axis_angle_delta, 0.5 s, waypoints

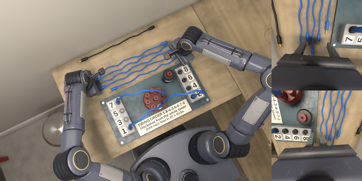R 492 -187 110, -2 12 -99, 99 15 -1, 19. L 555 199 65, -1 -19 -98, -100 3 0, 73. Base. Camera 296 116 1138, 14 -7 -99, -44 -90 0

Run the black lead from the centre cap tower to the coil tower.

right position: 7.0 -2.5 -4.3; rotation: -0.99 -0.14 -0.03 21.4; gripper: 8.7
left position: 6.3 0.2 -1.5; rotation: 1.00 -0.03 0.03 19.7; gripper: 8.8
base: 0.0 0.0 0.0
